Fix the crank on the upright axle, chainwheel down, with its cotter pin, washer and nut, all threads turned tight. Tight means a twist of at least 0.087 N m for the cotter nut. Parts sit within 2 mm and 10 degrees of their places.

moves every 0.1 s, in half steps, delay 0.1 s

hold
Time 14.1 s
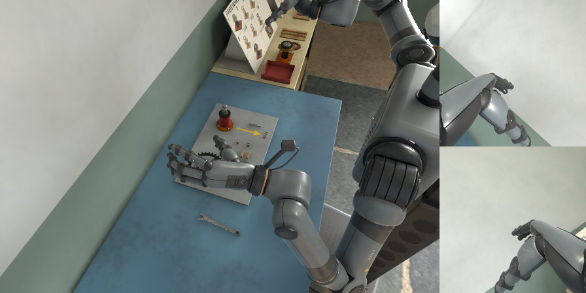C552 R533605454406523476469461586096t517487622i529606624m506607625r482607621e648631501 L489629348438510578576534556096t517513622i529394624m506393625r482393621e579709299

E492508
E475526
E460543
E460543
hold
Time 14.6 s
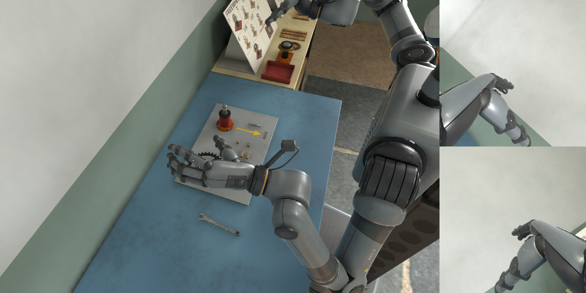C552 R533605454406523476469461586096t517487622i529606624m506607625r482607621e648631501 L489629348438510578576534556096t517513622i529394624m506393625r482393621e579709299

hold
hold
hold
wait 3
B500500503
B500500515
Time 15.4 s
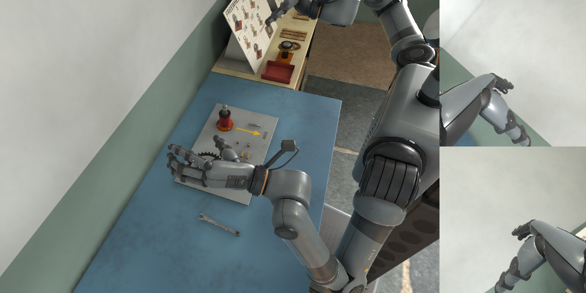C552 R533605454406523476469461586096t517487622i529606624m506607625r482607621e648631501 L489629348438510578576534556096t517513622i529394624m506393625r482393621e579709299

B500500533
R498500497 L499500496 B500500551
Le505496490 B500500562
R497500495 B500500567
L501500497 B500500565
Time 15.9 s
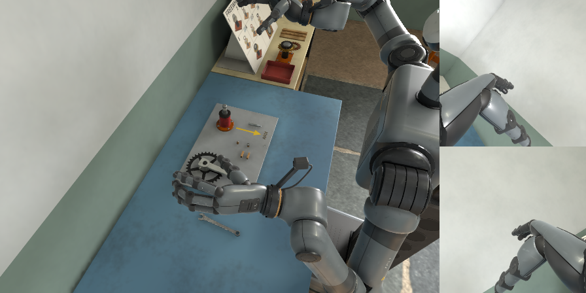C552 R524605443409523466460461583096t517487622i529606623m506607625r482607621e630631501 L492629333430510571569534564096t517513622i529394624m506393625r482393621e589708291

B500500557
B500500545
B500500529
R501498504 L499500504
R502498506 Le492506508
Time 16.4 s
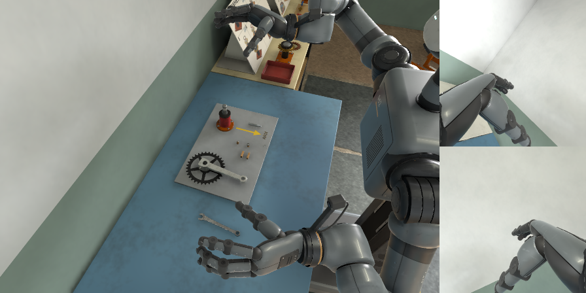C552 R511605416418523448443461572096t517487622i529606623m506607625r482607621e605631497 L504629302416510554554534577096t517513622i529394623m506393625r482393621e605708283

R502500506
hold
L500500500
hold
hold
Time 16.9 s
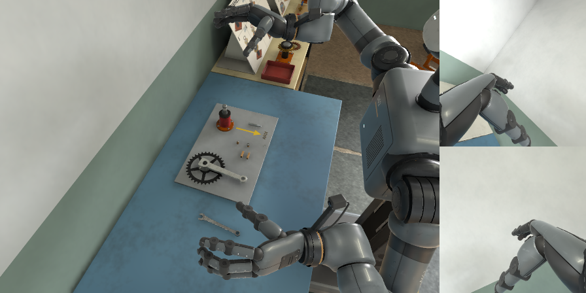C552 R512605417418523448443461572096t517487622i529606623m506607625r482607621e606631497 L504629303416510554554534577096t517513622i529394623m506393625r482393621e604709284

hold
hold
Rm500492500r500498500
Rm500470495r502475501
Rm500447475r505446485
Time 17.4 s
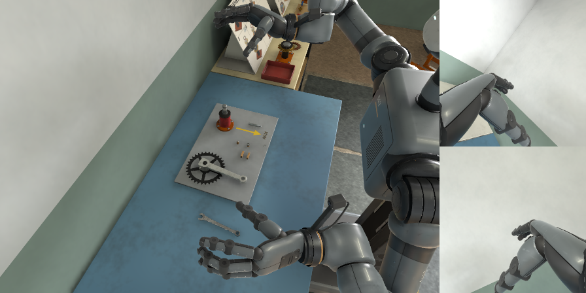C552 R512605417418523448443461572096t517487622i529606623m506607625r482607621e606631497 L504629303416510554554534577096t517513622i529394623m506393625r482393621e604709284

Ri500499500m500448455r504441460
Rm500469458r502461447
Rm500490475r501486465
hold
Rr500500495
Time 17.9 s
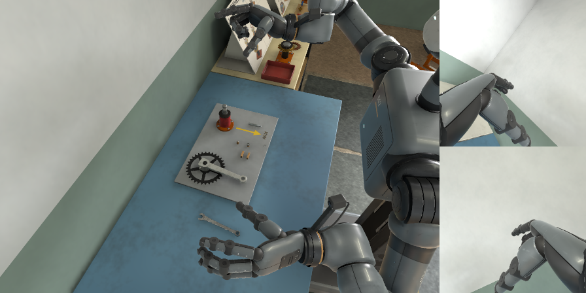C552 R512605417418523448443461572071t517487622i529605624m506544578r487540572e606631497 L504629303416510554554534577096t517513622i529394623m506393625r482393621e604709284

Rm500500499r500501496
Lr500502501
Lr502525501
Lr505554485
Lr504559459
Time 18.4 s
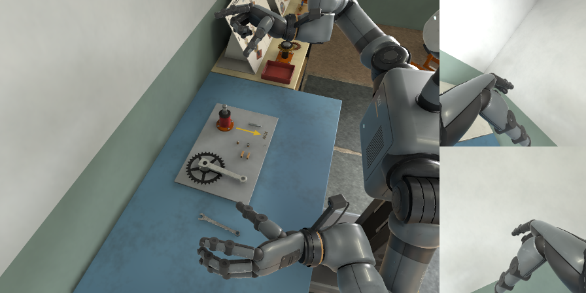C552 R512605417418523448443461572071t517487622i529605624m506544575r487540567e606631497 L504629303416510554554534577096t517513622i529394623m506393625r482395622e604709284

Lr502539447
hold
hold
Lr500500495
L501494496t500497501i500503501m500503500
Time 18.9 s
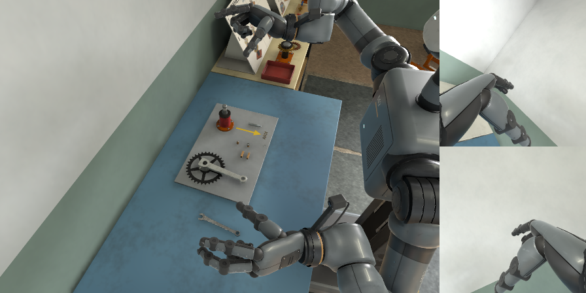C552 R512605417418523448443461572071t517487622i529605624m506544575r487541567e606631497 L504629303416510554554534577096t517513622i529394623m506393625r487460569e604709284

L503470481t500492502i499508501m500509500
L504442462t500488502i499511501m500512500
L506418445t500489501i499512500m500512500
L506408438t500489500i499511500m500512500
L506416445t500491500i499511500m500512500e446444453
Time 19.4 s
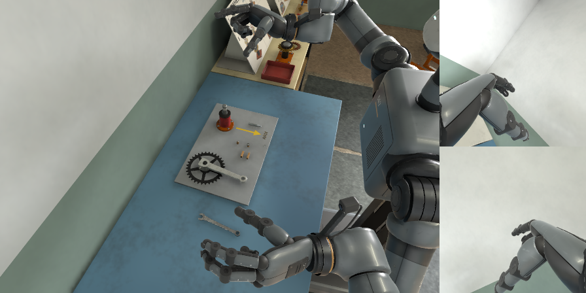C552 R512605417418523448443461572071t517487622i529605624m506544575r487541567e606631497 L504621297416510554554534577083t517503624i528404625m506403625r487460567e596702276

L507432457t500490500i499512500m500512500e458454468
L504462476t500489500i499510500m500511500
Lt500490500i500505500m500505500
Lt500501500m500501500
Lt500494499i500506499m500505499r500500499
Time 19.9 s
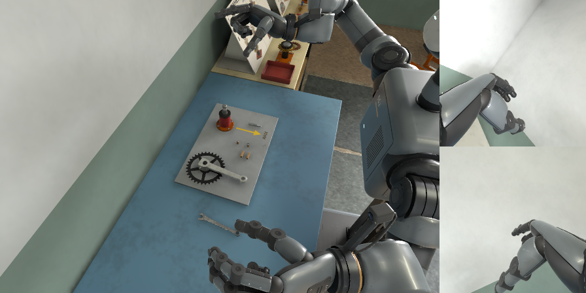C552 R512605417418523448443461572071t517487622i529605624m506544575r487541567e606631497 L506604286417510554554534577048t517486624i526422625m506422625r487460567e588692268

Lt500500499i500501500m500502500r500499500
Lt500496500i500503500m500503500r500500499
L501500502t499500500i500498500m500499500r500500501
L496500507504504499500t500499500m500499500
L490502517510510497500
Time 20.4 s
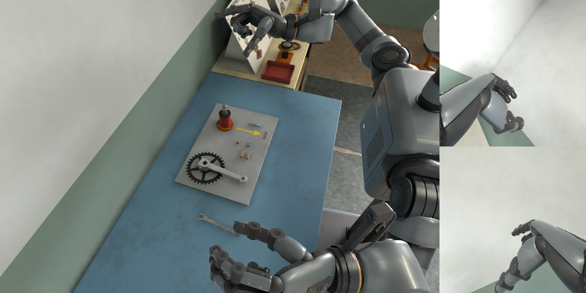C552 R512605417418523448443461572071t517487622i529605624m506544575r487541567e606631497 L506604286416510554554534577042t517483624i526425625m506424624r487460566e588693268

L483502529518514497500
L478504541523520494500e482496503
L473506553528526490500e480494501
L472506566536530488500e472492505
L469506577541534483500e465492510
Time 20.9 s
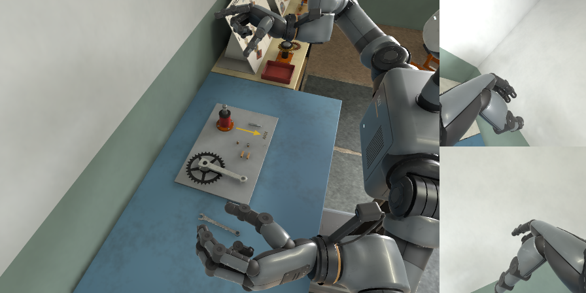C552 R512605417418523448443461572071t517487622i529605624m506544575r487541567e606631497 L501605296426503567567518572043t517483623i526423624m506423624r487460567e583692269

L466508588544538478500e460488513
L467512598548540470500e458486514
L469516608550542463500e456486514
L472518616550544457500e453482517
L474522623550542449500e451478518
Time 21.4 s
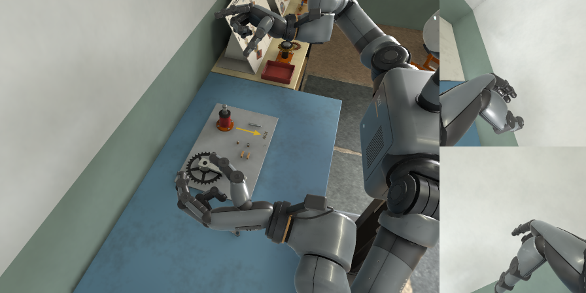C552 R512605417418523448443461572071t517487622i529605624m506544575r487541567e606631497 L493607321452484586586473543043t517483623i526423624m506423624r487460567e573689272

L479528628550540439500e450474520
L487536632545540430500e450472520
L491544633539536423500e450468522
L497554632533530414500e451466524
L502564628527524410500e453464525
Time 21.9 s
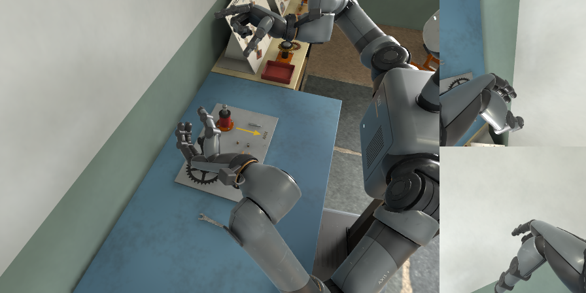C552 R512605417418523448443461572071t517487622i529605624m506544575r487541567e606631497 L488615355468466589559420491043t517483623i526423624m506423624r487460567e559682278

L509574624520518405500e456462522
L513584615510512402500e456456522
L517592601501504398500e459454524
L521598585493498398500e463454525
L523602570485490400500e467454524
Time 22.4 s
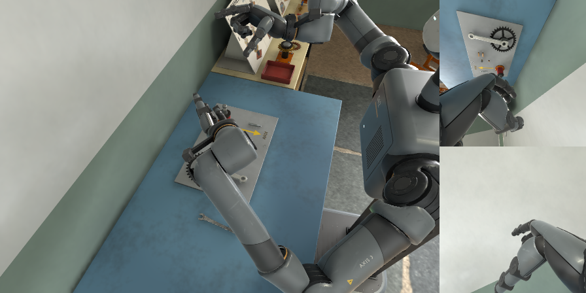C552 R511605417418523448443461572071t517487622i529605624m506544575r487541567e606631497 L489636387455485588475408471043t517483623i526423624m506423624r487460567e547672284

L523602554480482404500e469454523
L521602538475474407500e472454520
L518598520470468413500e476454519
L514590506468464420500e480456518
L511582495465460427500e483456515
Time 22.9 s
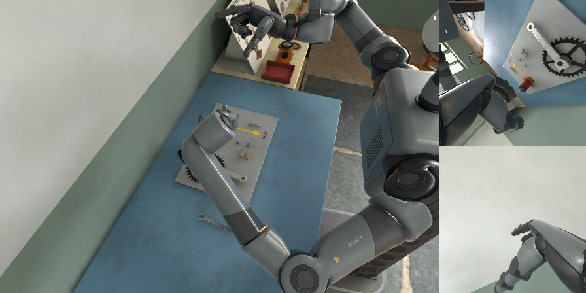C552 R511605417418523448443461572071t517487622i529605624m506544575r487541567e606631497 L494666399450544575416454470043t517483623i526423624m506423624r487460567e540660290

L508574485464458431500e485458514
L504564476465456439500e489460511
L500554471466454445500e492464508
L498546469468454451500e494466508
L493538469472456458500e494472508
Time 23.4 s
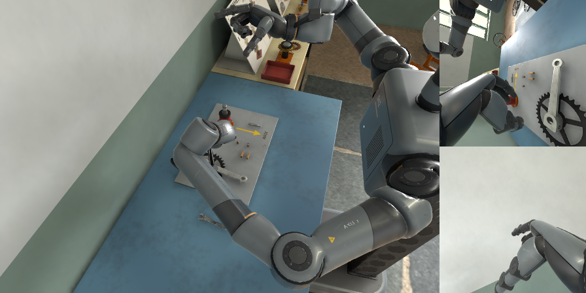C552 R511605417418523448443461572071t517487622i529605624m506544575r487541567e606631497 L497686393468588536419495442043t517483623i526423624m506423624r487460567e536649293

L492530469474460466500e495470505
L492522469478464471500e495476504
L491516474480468474500e497480503
L492512477484472479500e498484501
L493510483488478485500e500484500
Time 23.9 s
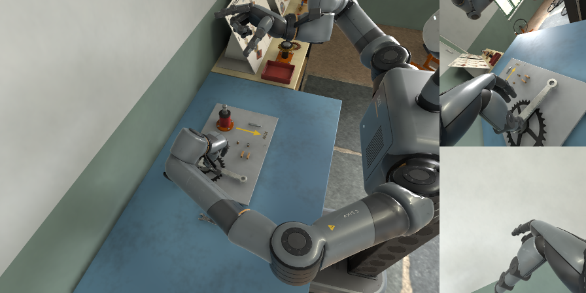C552 R511605417418523448443461572071t517487622i529605624m506544575r487541567e606631497 L495694384492599507444502417043t517483623i526423624m506423624r487460567e535642294

L494506487491484490500
L496504493495490495500
L499500496
L499500498500500500500
hold
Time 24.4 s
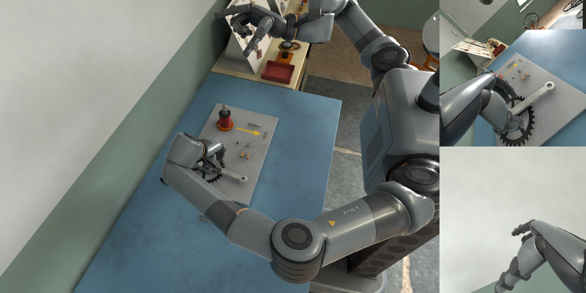C552 R511605417418523448443461572071t517487622i529605624m506544575r487541567e606631497 L494696380500600500456500410043t517483623i526423624m506423624r487460567e535640295

hold
R498518501489500489500t500502500i499496501
R498538501476502473500t500507502i499488502
R498556499467504463500t500512502i499484499
R496564499463506456500t500514501i499487496
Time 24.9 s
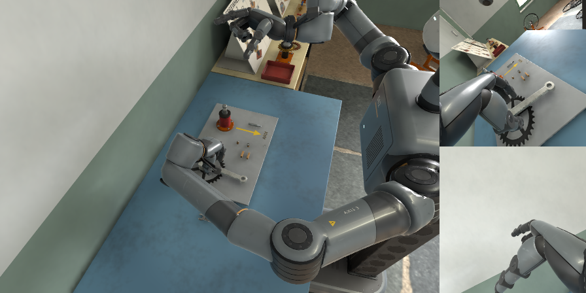C552 R511609417420526446440472575067t517489622i528600625m506544575r487541567e604632497 L494696380500600500456500410043t517483623i526423624m506423624r487460567e535640295

R498570499462510452500i499489490
R502572499463512450500i499489486
R506572498466516451500t500503496i499489489
R506574500470520450500t500507491i499490494
R508572500472524450500t500511485i499490499
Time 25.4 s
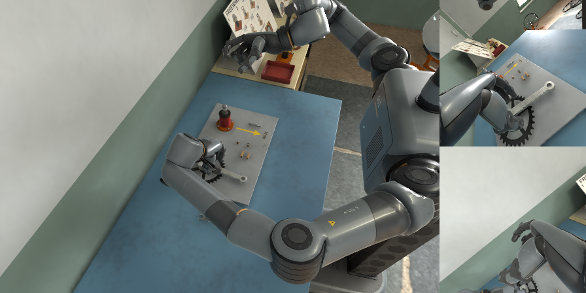C552 R512628417429540442448525582040t517504623i527577611m506544575r487541567e597637495 L494696380500600500456500410043t517483623i526423624m506423624r487460567e535640295

R511572501474526449500t500510487i499495500
R513570503478530450500t500509492i499495500
R516570504482534451500t500510497i500496499
R518568503485538452500t500511499e472484481
R520566505489540453500t500503499i500496498m500500499r500500499e482464486
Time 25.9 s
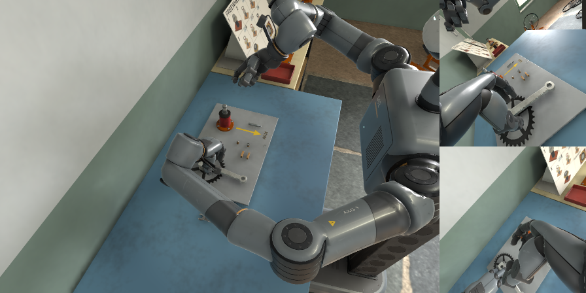C552 R515648418437559449490559580019t517520608i526567609m506544575r487541567e587640490 L494696380500600500456500410043t517483623i526423624m506423624r487460567e535640295

R521560507492542457500t500498500i500499500m500500499r500499500e483456484
R521558509497544457500t500501500m500500501e483458484
R522556513499546459500m500500501e482456478
R520552513502548460500t500504500e482460478
R520550513506550463500t501503499i500496499m500500499r500501499e478462473
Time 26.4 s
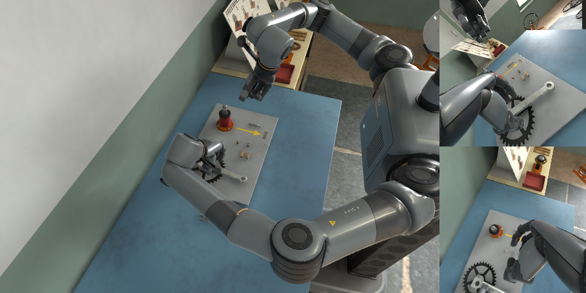C552 R521665420448579468545557569012t517525608i526564609m506544575r487540567e583630485 L494696380500600500456500410043t517483623i526423624m506423624r487460567e535640295

R520546511509550466500t501508497i499492496m500500497r500500497e478464471
R518538512509544473500t500501500i500499500m500500499r500501500e482468474
R513528509507534479500i500504502m500500501r500500501e487484483
R508516506503520489500e491496490
hold
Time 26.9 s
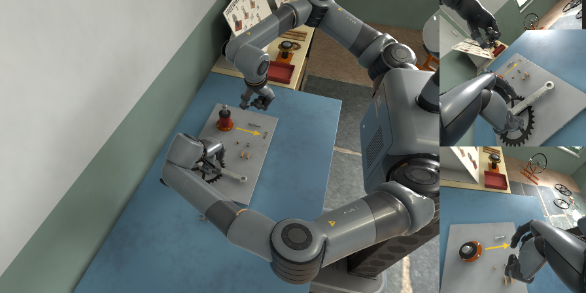C552 R526676424463593491581536547005t518530606i525560607m506544574r487540566e578622478 L494696380500600500456500410043t517483623i526423624m506423624r487460567e535640295

R500500500499500498500i500501500
hold
hold
R508530508510484499500e501490498
R515560519520470497500e496492493
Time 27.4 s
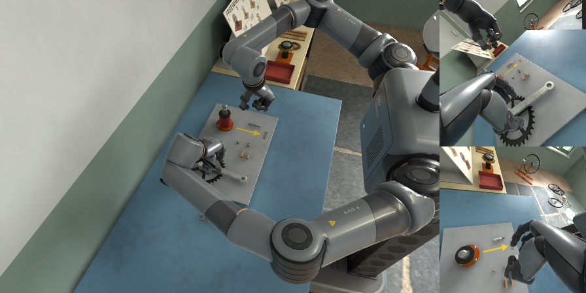C552 R526677424467594494584533542010t517528607i526564609m506544575r487540567e577622478 L494696380500600500456500410043t517483623i526423624m506423624r487460567e535640295

R524580533527458493500e495502495
R530590542530452490500
R533588545528454488500
R528578542522464488500
R518560526512480492500
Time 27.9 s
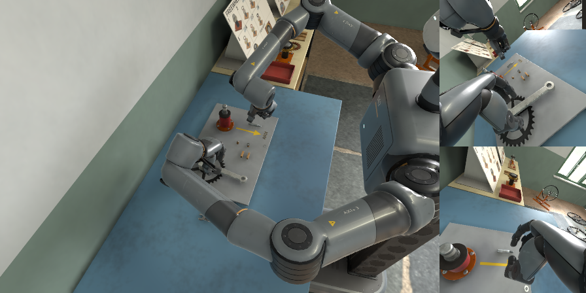C552 R533698433473596505564514576010t517528607i526565609m506544575r487540567e576623477 L494696380500600500456500410043t517483623i526423624m506423624r487460567e535640295

R509544510505492496500
R502522501
hold
hold
hold
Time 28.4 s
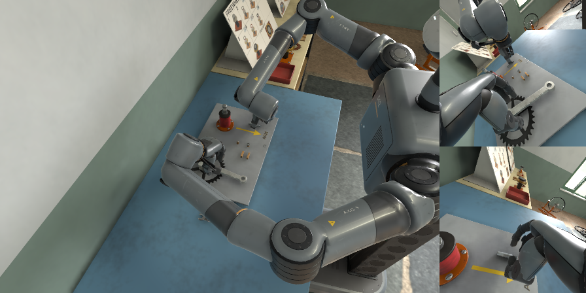C552 R535708437476597508557507582010t517528607i526565609m506544575r487540567e575627477 L494696380500600500456500410043t517483623i526423624m506423624r487460567e535640295

R500514500
R500526500
R500528500
R500520500
R502510499
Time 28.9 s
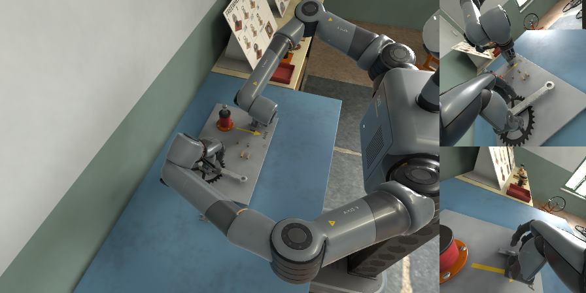C552 R535712437476597508557507582010t517528607i526565609m506544575r487540567e574629477 L494696380500600500456500410043t517483623i526423624m506423624r487460567e535640295

R502502499500498500500
hold
hold
R500502500
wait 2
Rt500502500i500498500
Rt500505500i500496500
Ri500496500
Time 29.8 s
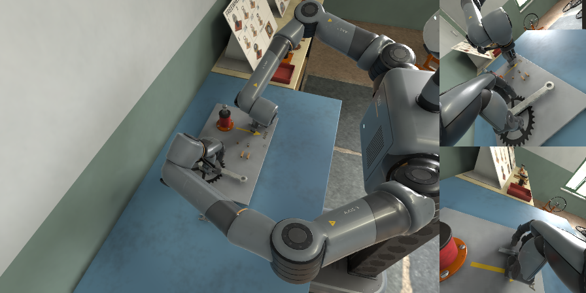C552 R535714437476597508556507582009t517528607i526564609m506544575r487540567e574630476 L494696380500600500456500410043t517483623i526423624m506423624r487460567e535640295

Ri500496500
Ri500496500
Rt500501500i500496500
Rt500502500i500496500
Rt500503501i500496501
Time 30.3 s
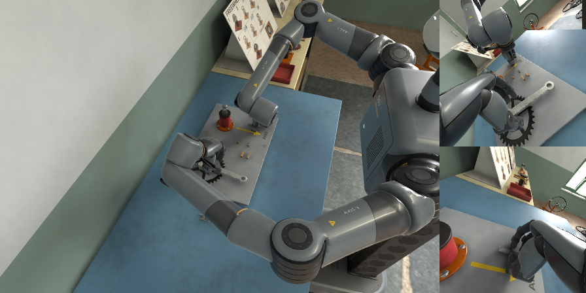C552 R535714437476597508556507582001t518533607i525557608m506544575r487540567e574630476 L494696380500600500456500410043t517483623i526423624m506423624r487460567e535640295

Rt500503501i500496501
Rt500499500i500501500
Rt500501499i500499498m500500499r500500499
Rt500503498i500497497m500500497r500500497
Rt500503499
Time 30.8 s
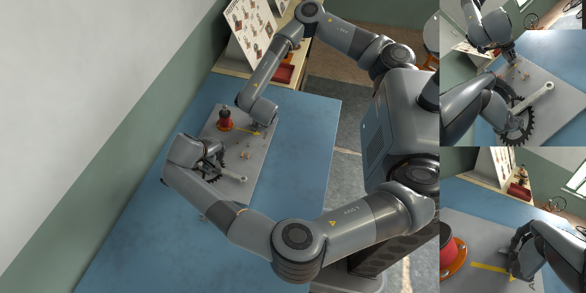C552 R535714437476597508556507582000t518535607i525555609m506544575r487540567e574630476 L494696380500600500456500410043t517483623i526423624m506423624r487460567e535640295

Rm500500497r500500497
Rt500502500i500498500m500500497r500500497
Rt500501500m500500497r500500497
Rm500500497r500501498
R500500500t500502499i500498499 L501502502
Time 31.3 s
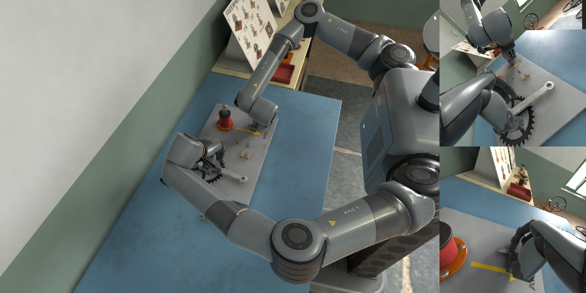C552 R535714437476597508556507582000t517535607i525555609m506544570r487540562e574630476 L494696380500600500456500410043t517483623i526423624m506423624r487460567e535640295

R500486500t500503499i500497499 L500514500
R500470500 L502526499
R500452500i500498499 L502520499
R501444504498494499500t501502499
R505440509491478498500
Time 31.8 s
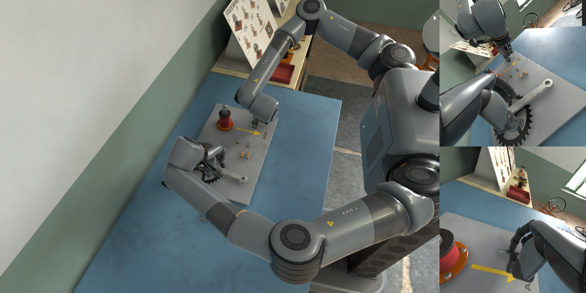C552 R535708437476597508556507582000t517535607i525554609m506544568r487541561e575627477 L495700380500600500456500410043t517483623i526423624m506423624r487460567e535641295

R509440516487462497500
R512440522482452497500
R513438523478444496500
R513438523476442494500
R511440524478442494500t501503499i500497498
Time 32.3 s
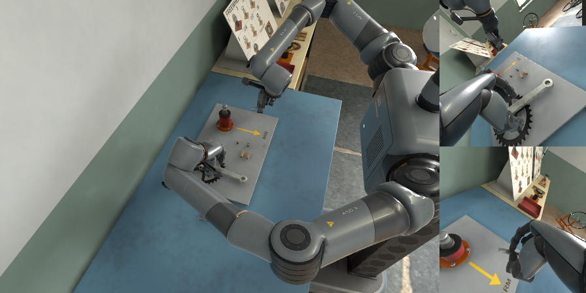C552 R537694440479597490529516594000t517535607i525554609m506544568r487541561e592618488 L495700380500600500456500410043t517483623i526423624m506423624r487460567e535641295

R511440524478442496500i500496498m500500499r500500499
R510440522478440496500t501504499
R510440522478440494500t500504499m500500498r500501498
R510442522478442496500 L500500500
R507450519481450497500
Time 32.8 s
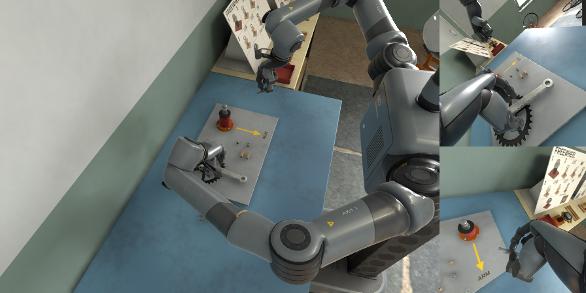C552 R541676446500592461474538589000t518535608i525554609m506544567r487541560e618616496 L495699381500600500456500410043t517483623i526423624m506423624r487460567e535641295

R506460515482460497500t501502499i500497498
R502478508491476496500m500500501r500499501
Rm500500502r500499502
hold
hold
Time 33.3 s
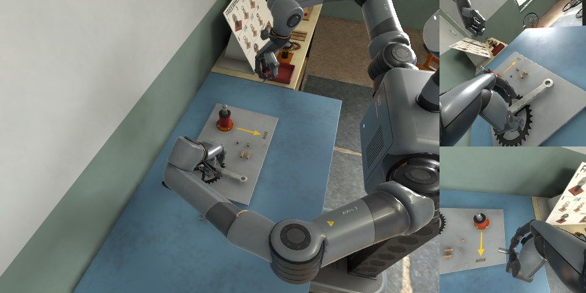C552 R543667449515587453451548573000t518535608i525554609m506544567r487541560e626617497 L495700381500600500456500410043t517483623i526423624m506423624r487460567e535641295

R502500499 L506516515t500497500i500502500m500502500
L512534528498502501500t500495500i500504500m500505500
R500500500498500501500 L510542522i500504500
L503536510t500496500i500504500m500505500
L500524500t500497500i500504500m500505500
